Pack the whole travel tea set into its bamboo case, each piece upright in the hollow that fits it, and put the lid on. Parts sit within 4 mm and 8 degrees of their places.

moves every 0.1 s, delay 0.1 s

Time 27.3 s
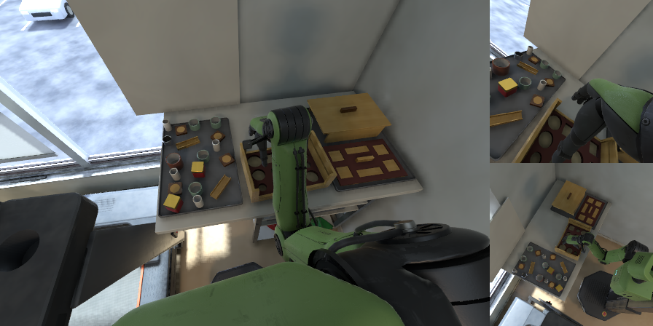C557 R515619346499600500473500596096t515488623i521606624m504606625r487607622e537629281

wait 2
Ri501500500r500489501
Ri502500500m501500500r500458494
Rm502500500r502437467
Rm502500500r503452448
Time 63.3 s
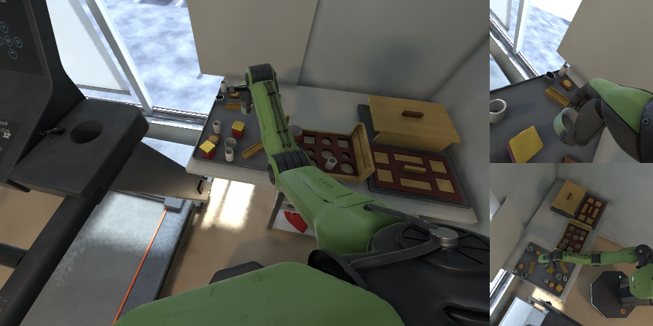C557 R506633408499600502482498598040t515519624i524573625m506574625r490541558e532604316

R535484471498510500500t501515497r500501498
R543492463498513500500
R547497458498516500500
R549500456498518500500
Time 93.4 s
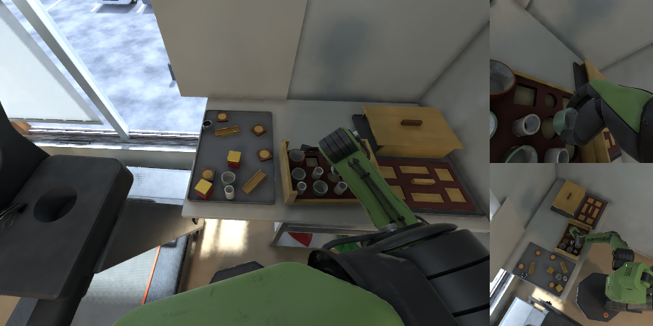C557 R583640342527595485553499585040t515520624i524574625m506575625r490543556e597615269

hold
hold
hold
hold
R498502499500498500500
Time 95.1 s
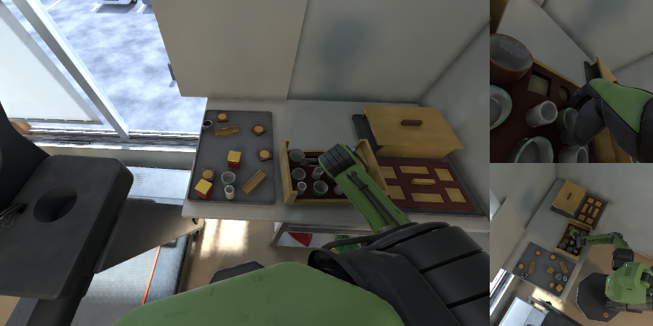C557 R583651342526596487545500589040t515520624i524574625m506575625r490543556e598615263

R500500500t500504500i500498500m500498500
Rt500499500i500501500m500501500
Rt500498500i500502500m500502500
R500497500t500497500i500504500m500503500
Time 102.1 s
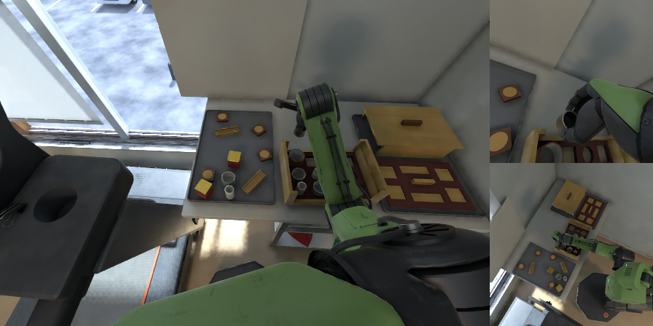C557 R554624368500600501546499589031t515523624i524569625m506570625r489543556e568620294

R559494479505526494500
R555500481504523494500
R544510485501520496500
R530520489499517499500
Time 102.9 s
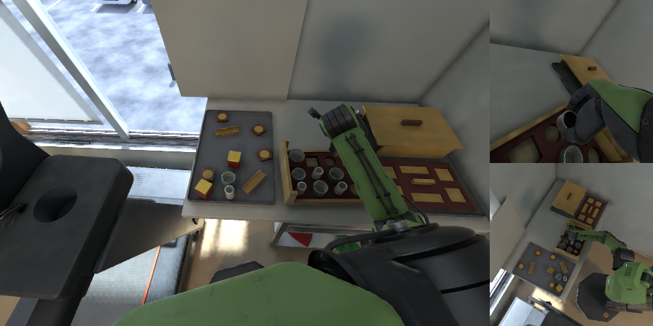C557 R583638358503600501587497550031t515523624i524569625m506570625r489543556e591614282

R500523500500501502500
R500509500500500501500
hold
hold
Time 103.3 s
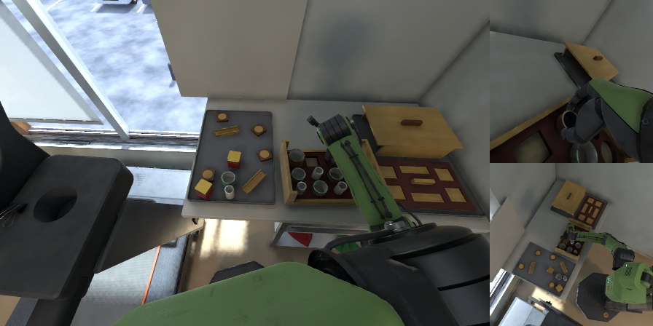C557 R583646358500600500588500548031t515523624i524569625m506570625r489543556e589617279

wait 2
R499502499499498500500
R499504499498496499500
R499506499
R500506500500498500500
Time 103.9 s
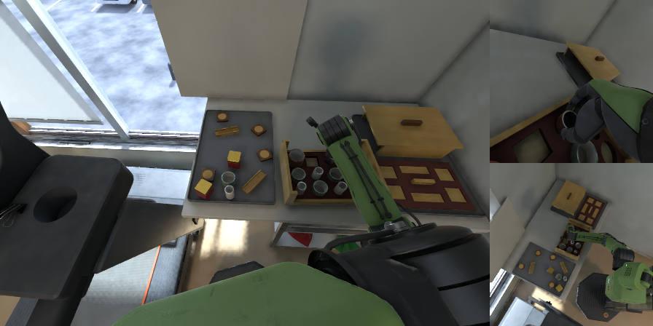C557 R583647358500600499586500550031t515523624i524569625m506570625r489543556e589617279

R501506500
R502506499
R501506500500499500500
R500507500500497500500
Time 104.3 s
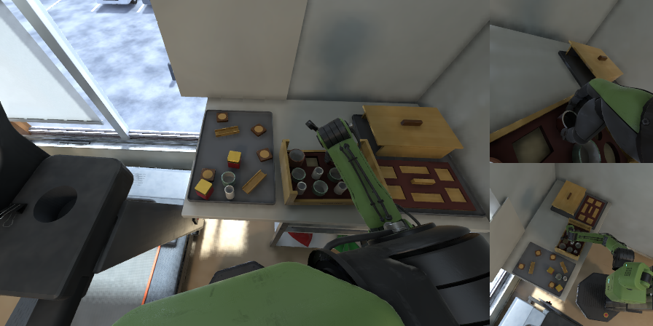C557 R584650358500600499585500552031t515523624i524569625m506570625r489543555e589618278

R499505500
hold
hold
Rt501507499i500497500m500496499
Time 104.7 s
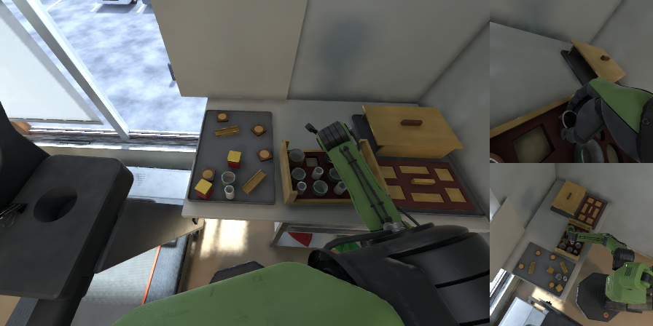C557 R583651358500600499584500554032t515523624i524570625m506570625r489543556e589618277

Rt501500500i500499500m500499500
Rt500499500i500501500m500501500
R500498500t500498500i500503500m500503500
R500487500500502499500t500497500i500504500m500504500
R500474501500504498500t500497500
R504465503500506497500m500502500r500499503
R510462506499507497500i500501500r501498506
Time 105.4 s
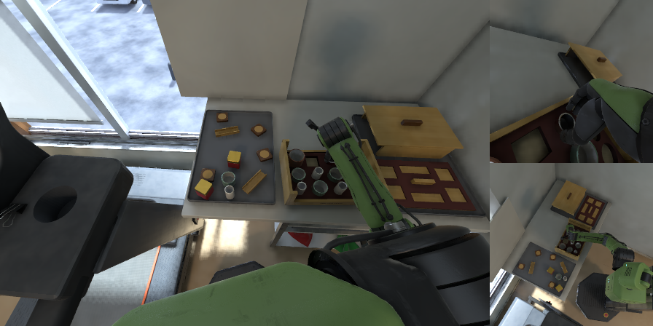C557 R584646358501600499585499552040t515519625i524574625m506574625r489543555e590617279

R523467513498508496500r501498508
R538474521496510495500t500497500i500504500m500503500r500499506
R551482526494511496500t500495500i500505500m500505500r500499504
R558487526492510497500
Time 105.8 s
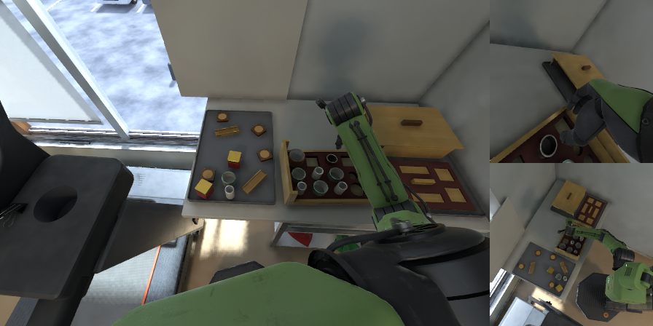C557 R593633363507600495591496541043t515518625i524576625m506576625r490541564e592610289

R561490524492507498500
R560492522494505499500r500500501
R552496518497502500500
R540500513498499500500
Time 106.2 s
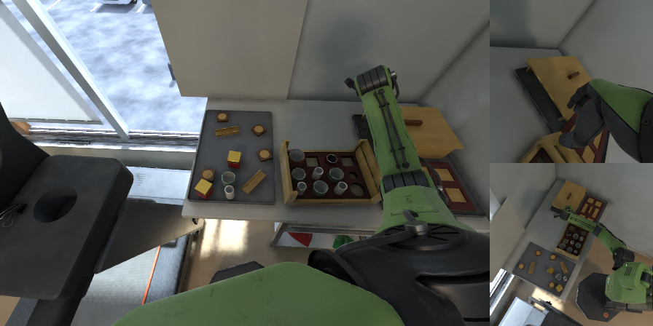C557 R614628372508598484595497532051t515514625i524579625m506580626r490540565e594599301

R523501507
hold
hold
hold
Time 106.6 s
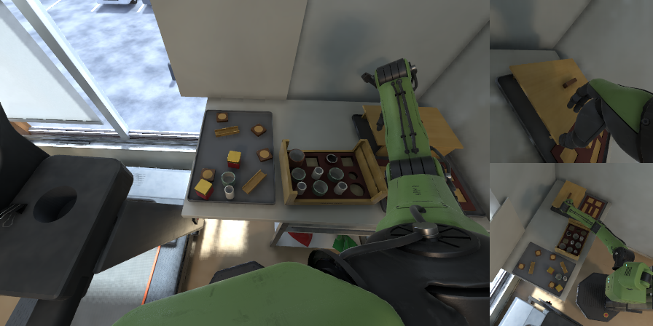C557 R628628377507598481595499532051t515513625i524579625m506580626r490540566e595594305

hold
hold
B497500505
B493500514
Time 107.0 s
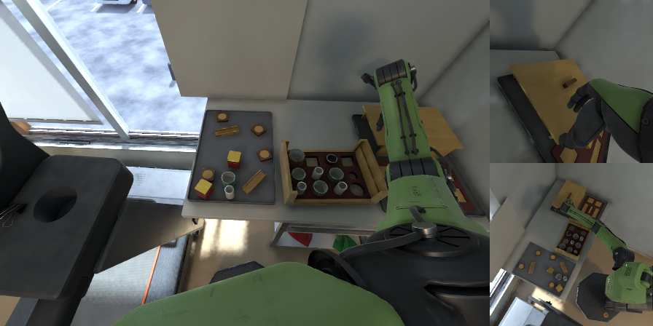C557 R628628377508598482595498532051t515513625i524579625m506580626r490540566e595594305

B488500525
R499499500 B483499534
R498500500 B478499544
B473499552
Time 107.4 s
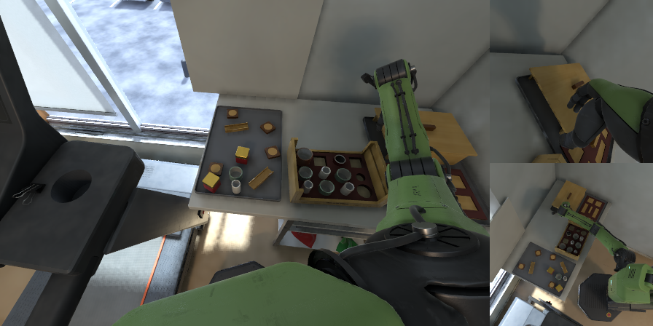C557 R628628377508598482595498532051t515513625i524579625m506580626r490540566e596594304

B470498559
B466498567
R499499500 B464498572
R499499501500500500500 B461497576
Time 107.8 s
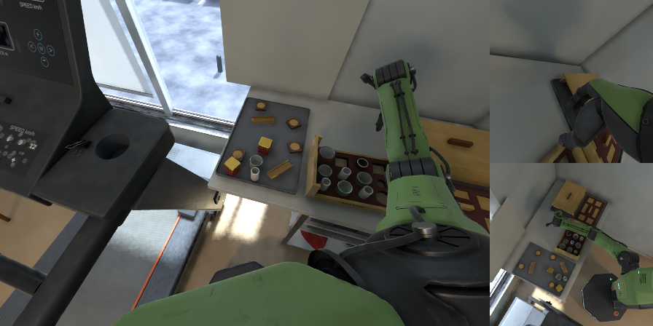C557 R628628377508598482595498532051t515513625i524579625m506580626r490540566e596595304

B459497581
R499500500 B458497582
B459497582
B458496584
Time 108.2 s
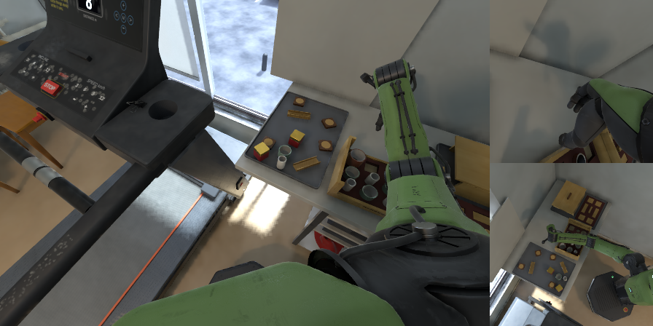C557 R627628377508598482595499532051t515513625i524579625m506580626r490540566e597594304

B459497581
B460497577
B463497573
B465497569
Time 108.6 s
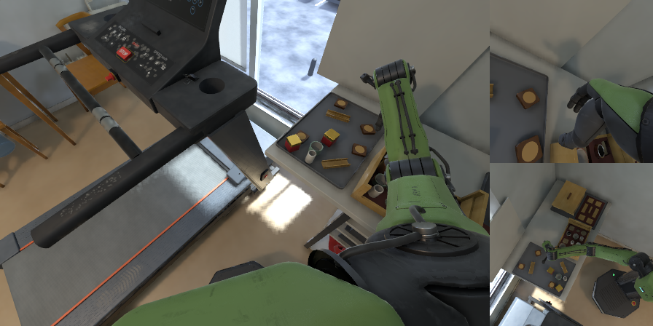C557 R627628377508598482595499532051t515513625i524579625m506580626r490540566e596595304

B469498561
B473498553
R501500500 B477498546
B481499537
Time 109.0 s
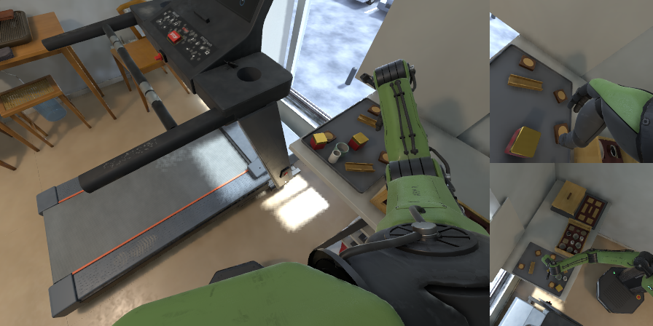C557 R627628377508598482595499532051t515513625i524579625m506580626r490540566e596595305

B486499526
R501500501 B491499518
R501500501
R501500500
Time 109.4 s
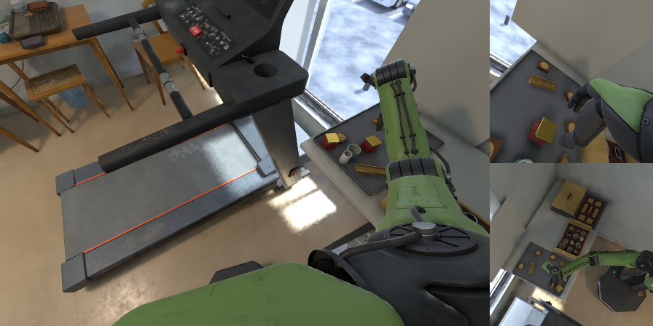C557 R628628378508598482595498532051t515513625i524579625m506580626r490540566e595595305

hold
hold
hold
hold
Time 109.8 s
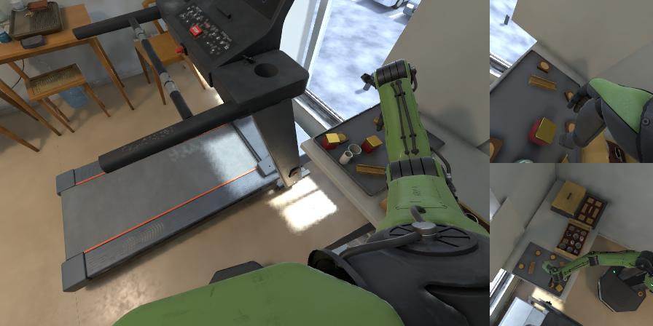C557 R628628377508598482595498532051t515513625i524579625m506580626r490540566e595594305

R498502500500499500500 B500500500
R497507501
R496518501500497500500
R497527501500496500500
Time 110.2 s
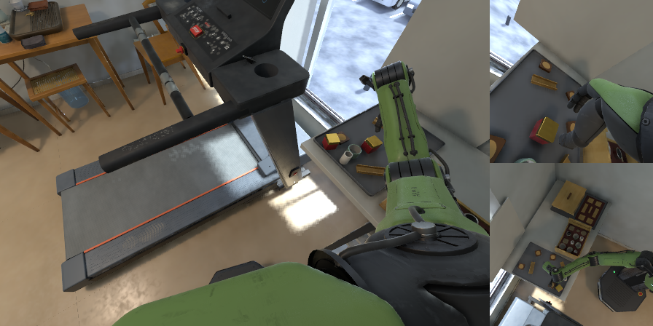C557 R627630377508598482594498533051t515513625i524579625m506580626r490540566e595595304

R498529500500496500500
R499523500501497500500
R499514500
hold
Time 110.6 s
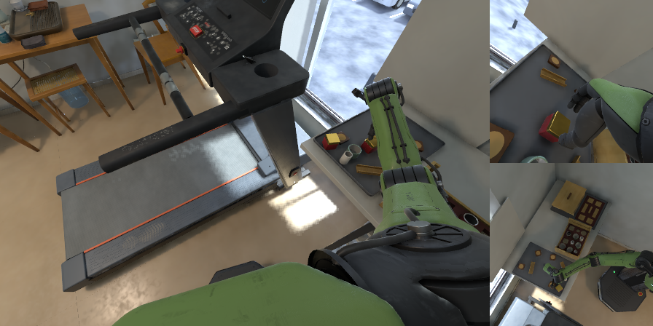C557 R627641377509598483593498538051t515513625i524579625m506580626r490540566e593599302

hold
hold
R501504500
R501509499
R500513498
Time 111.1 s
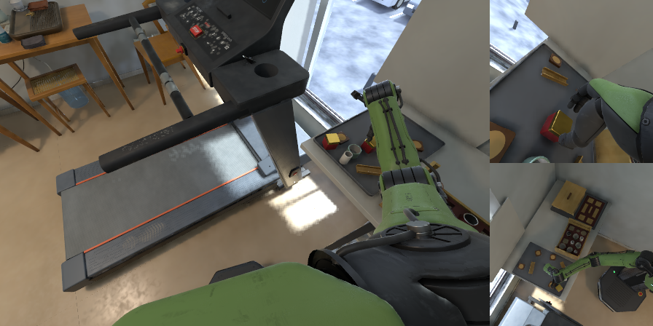C557 R627642377509598483593498538051t515513625i524579625m506580626r490540566e593599302

R500513499500500501500t500505500i500496500m500495500
R500512500500499501500i500495500
R500510501t500505500i500495500m500495500
R500506500t500505500i500495500m500495500
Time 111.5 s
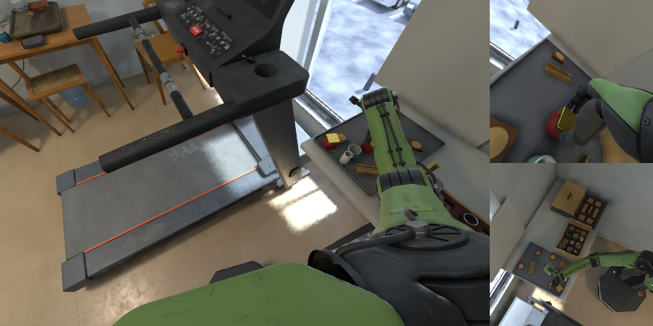C557 R627648377508598483592499539043t515517625i524575625m506576626r490540566e592601301

R500503499t500499500i500495500m500494500
Rt501506499i499498500m500497499r500500499
Rt501513498i499496499m500496498r500500497
Rt502520496i499494499m500494498
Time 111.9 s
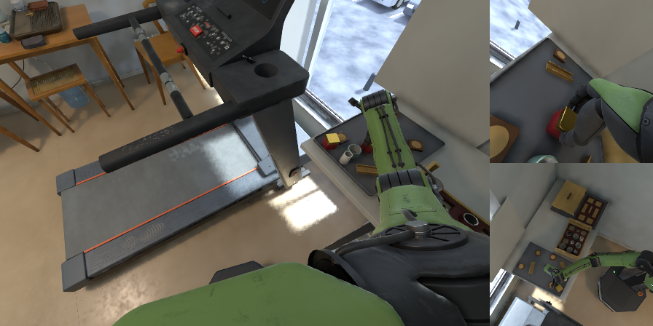C557 R627649377508598483592499539041t515517625i524573626m506573626r490540565e592601301

Rm500493498r500500497
R500498501t501519496i499491498m499491497r500500497
R500487501500501499500t501518496i499490498r500500497
R500472501499502499500r500500497
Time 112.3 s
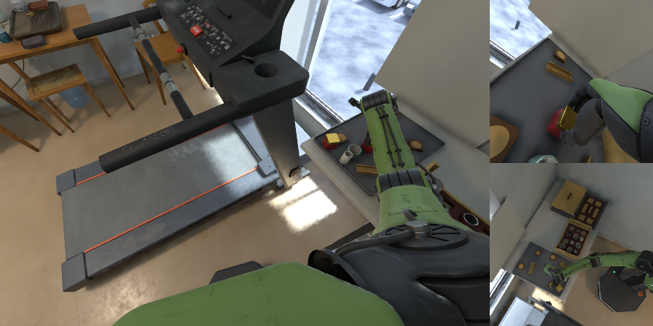C557 R627648377508598483592499539039t515519624i523573625m506573625r490540561e592601301

R499454500499503499500
R499444500499504499500m500491498r500501497
R500446500
R500457499499501499500
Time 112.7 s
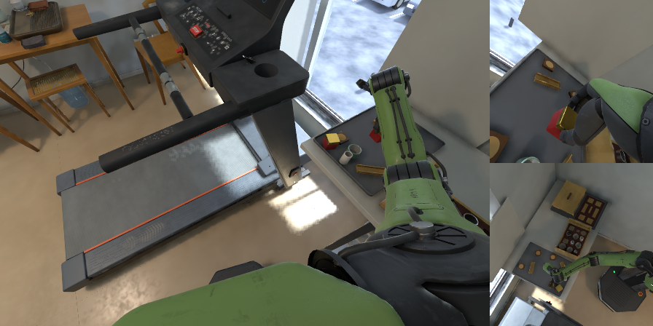C557 R627632377509598482594498535039t515519624i523573625m506573625r490540558e594596304

R500476499r500501499
R500492499
hold
R500500500t500518496r500502499
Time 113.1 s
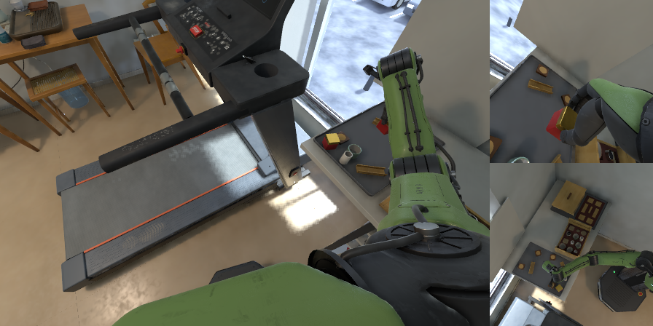C557 R627620377509598481594498534039t515519624i523573625m506573625r490542556e596593305

B500500499
B500500493
B500500482
B500500468
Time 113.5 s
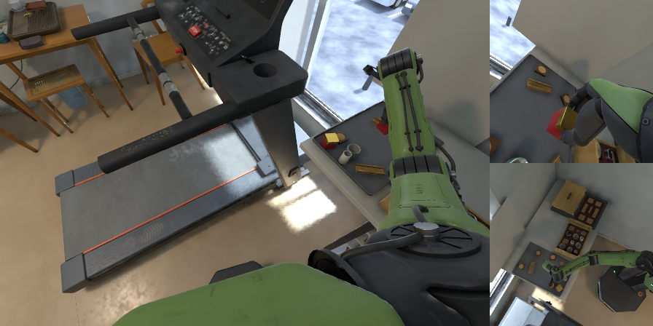C557 R627621377509598481594498534039t514519624i523573625m506573625r490544556e596593305

R502499499 B500500455
B500500444
B500500436
R500500500 B500500429
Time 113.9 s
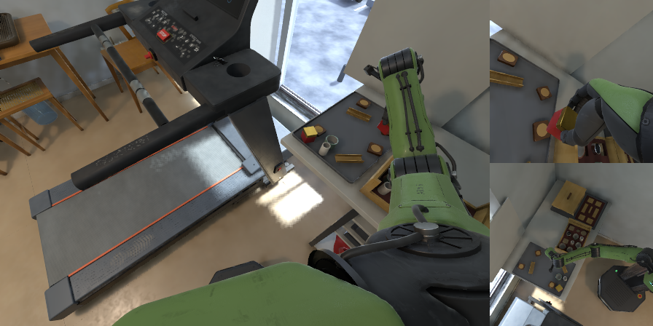C557 R627620377509598481594498534039t514519624i523573625m506573625r490544556e594592307

B500500424
R500500499 B500500421
B500500421
B500500422
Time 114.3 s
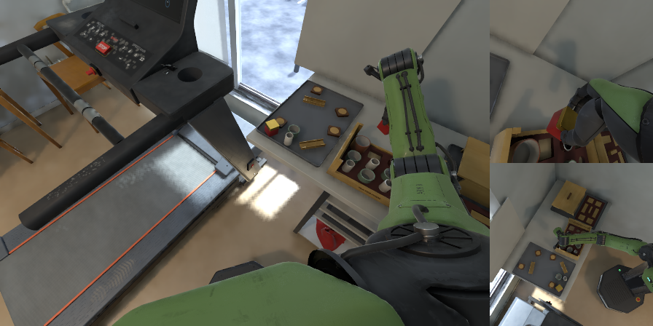C557 R627621377509598481594498534039t514519624i523573625m506573625r490544556e593592308

B499500428
B499500434
B500500442
B500500453
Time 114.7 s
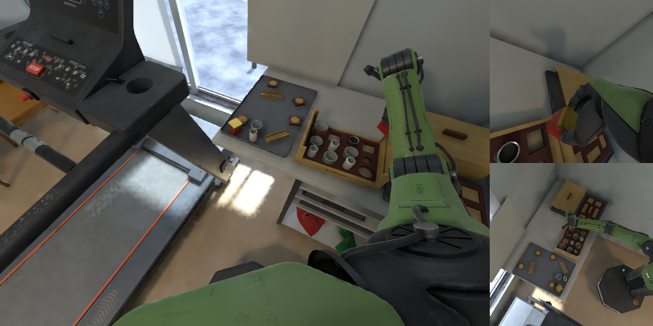C557 R627621377509598481594498534039t514519624i523573625m506573625r490544556e594592307

B500500466
R498499501 B500500478
R498499500 B500500490
R498500500
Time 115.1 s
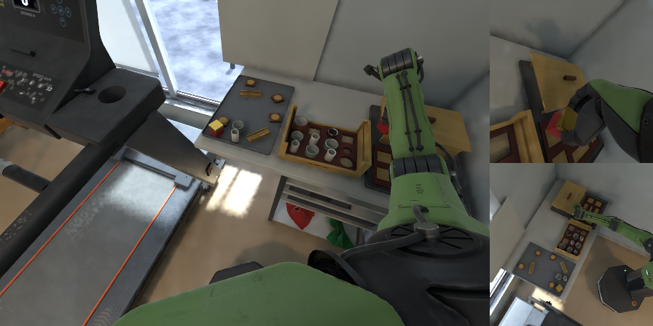C557 R627620377509598481594498534039t514519624i523573625m506573625r490544556e595592306

hold
hold
R500499500
Rt502518496
hold
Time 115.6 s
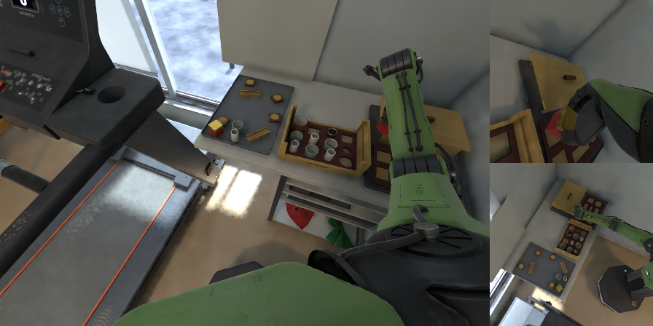C557 R627621377509598481594498534039t514519624i523573625m506573625r490544556e596593305

hold
R493494502500498500500
R484491506501496501500
R469497512501489502500
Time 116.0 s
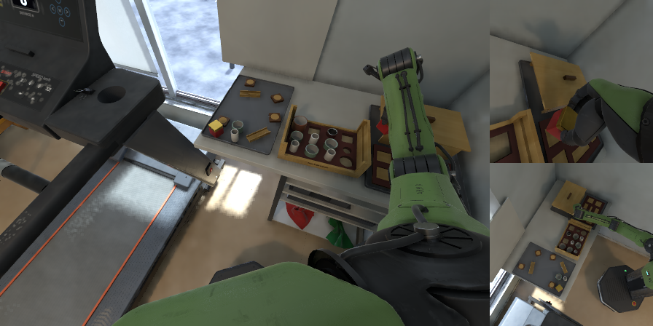C557 R626620377509598481594498535039t514519624i523573625m506573625r490544556e595593306

R455506517500481503500
R445514521499474502500
R442517522500469501500
R440518522500467500500
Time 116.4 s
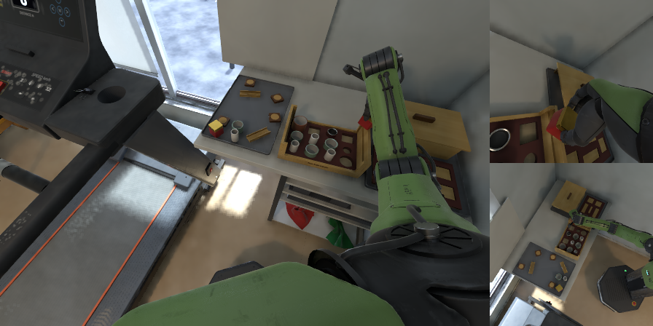C557 R609621384511598484582500557039t514519624i523573625m506573625r490544556e589598307

R440519521501467500500
R442525521501469500500
R447530518501473500500
R463533512501481500500
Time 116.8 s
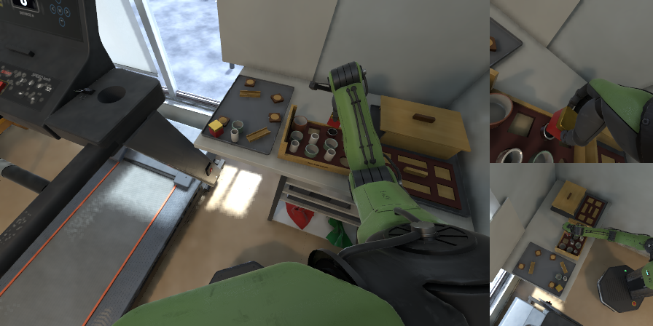C557 R585630392518598491547499588039t515519624i523573625m506573625r490544556e578607306

R480530507501490501500
R492519503500496501500
R497507501
R499501500
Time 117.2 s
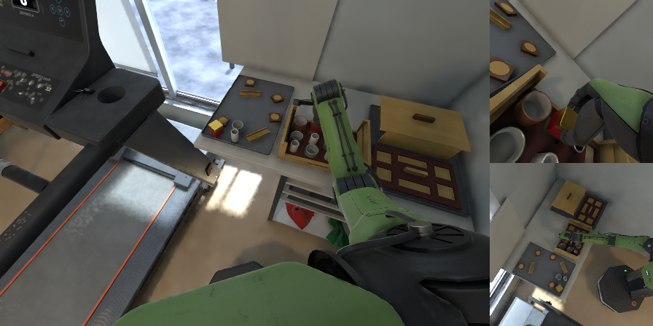C557 R575641396519598495530499595039t515519624i523573625m506573625r490544556e571612304

hold
hold
hold
R499501498
R498502496501499500500
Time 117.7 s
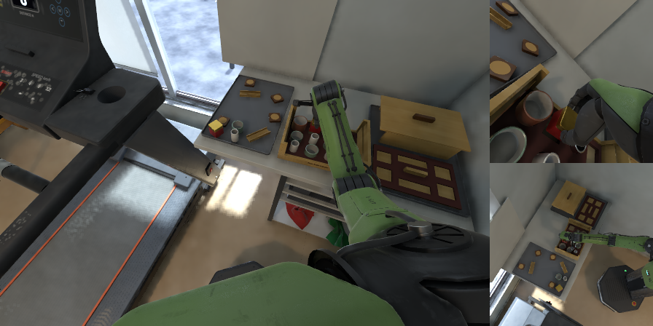C557 R575642396518598495530499595039t515519624i523573625m506573625r490544556e571612304

R498503497
R500503499
R501504501
R502505501
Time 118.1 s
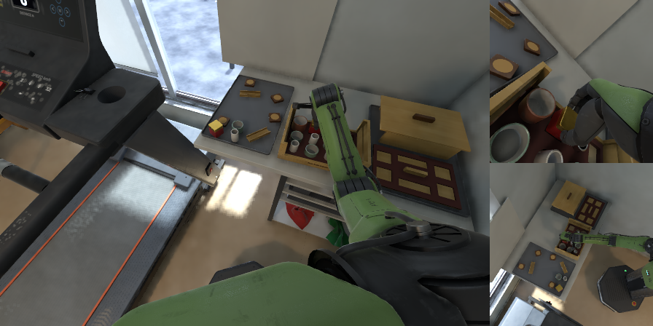C557 R574643395519598496529498596039t515519624i523573625m506573625r490544556e572613303

R501505500
R500504499
R499506499
R500507500
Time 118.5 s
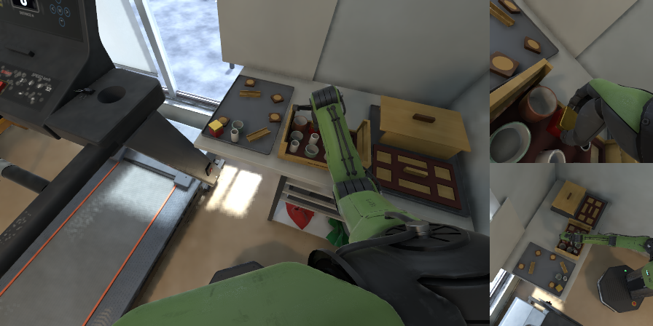C557 R575645395518598496529498596039t515519624i523573625m506573625r490544556e572613302

R500505500
R500502500500500500500
hold
R499500500
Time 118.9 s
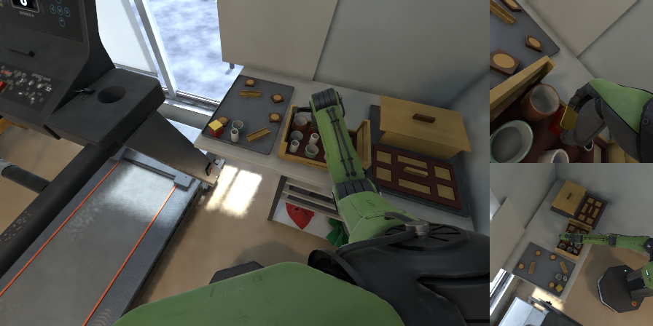C557 R575647395518598496529499596039t515519624i523573625m506573625r490544556e571613302

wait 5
Rt500509499i500495499m500495499
R499499500t500501500i500499500m500499500
Rt500499500i500502500m500501500
R500497500t500498500i500503500m500503500
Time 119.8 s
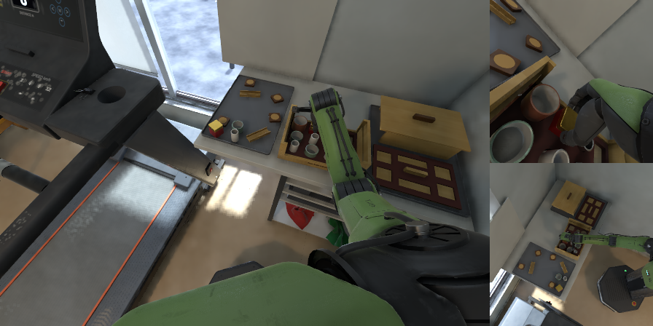C557 R574647395518598496529499596041t514518624i524574626m506574626r490544556e571613302

R500487500t500498500i500503500m500503500
R499476500500501499500i500502500
R493468501500499499500i500502500m500502500r500498503
R485467502500496499500r500497506
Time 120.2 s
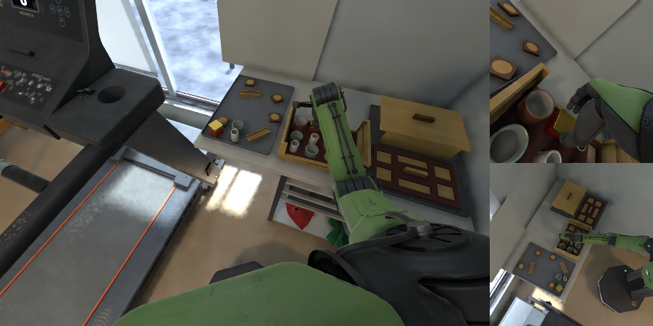C557 R574640395519598496529498596046t514516624i524577625m506577626r490544556e572612303

R468474502499490499500t501500500r500497507
R452483503498483500500t501497500i500504500m500504500r500499506
R439492504498477499500t500496500r500500504
R432497504499473498500t500497500
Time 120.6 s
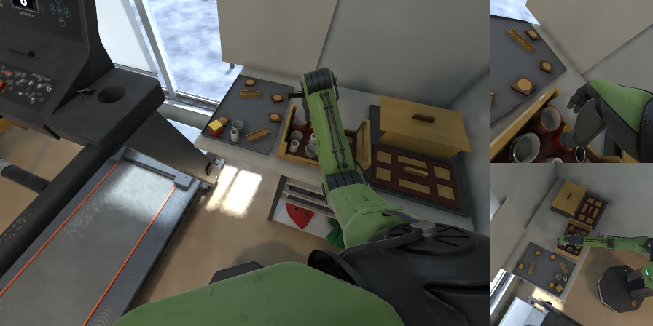C557 R559630396520598498512499599051t515514624i524580625m506580626r490540564e565611307

R430501504500471498500r500500502
R430501504500471497500r500500501
R429501504500472497500
R430502504501473497500
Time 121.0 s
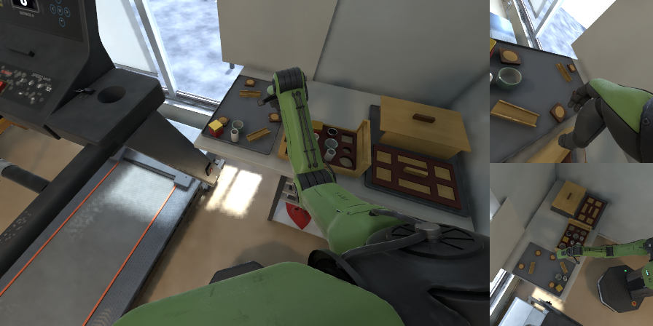C557 R531630398524597507471501596054t515512624i524581625m506582626r490540566e548613308

R431504503502475498500
R435508502502478498500
R447515501502483499500
R462523500501489500500
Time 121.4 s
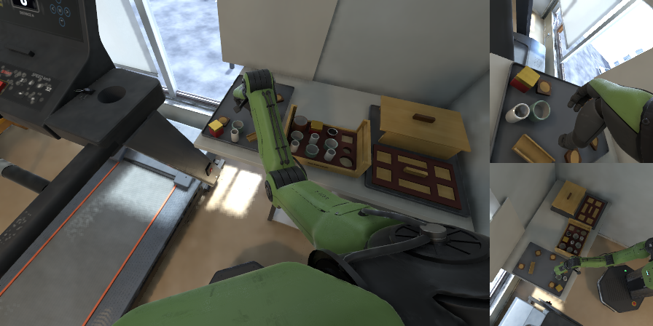C557 R503633399523596517440500580055t515512624i524582625m506582626r490540566e531611309

R479530499500494500500
R491530500500497500500
R498520500
hold
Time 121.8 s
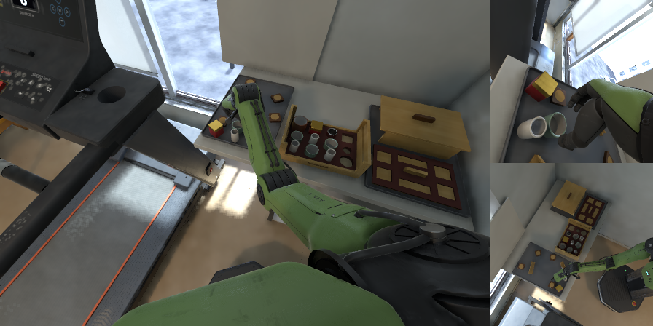C557 R496644399522596519433501575055t515512624i524582625m506582626r490540566e525612307

hold
R500499499500500500500
hold
hold
R500504499
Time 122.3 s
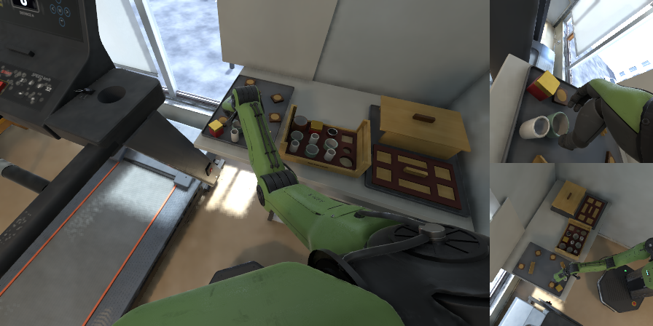C557 R495645399522596519433500575055t515512624i524582625m506582626r490540566e525612306

R501509498
R501513498
R500514500t500504500i500496500m500495500
R500513500t500505500i500495500m500494500
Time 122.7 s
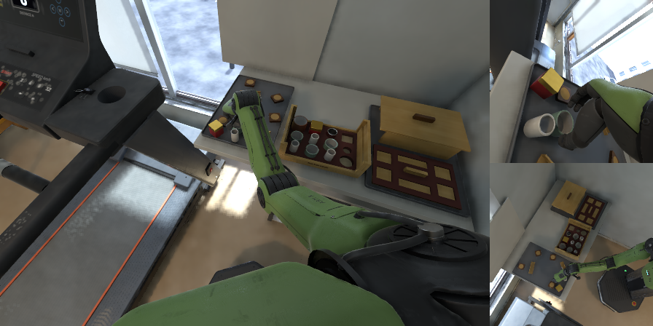C557 R496649399522596519433500575054t515512624i524581625m506582626r490540566e526613305

R500510500t500505500i500495500m500494500
R500506499t500504500i500495500m500494500
R500503500t500504500i500495500m500494500
R500501500t500499500i500495500m500499499
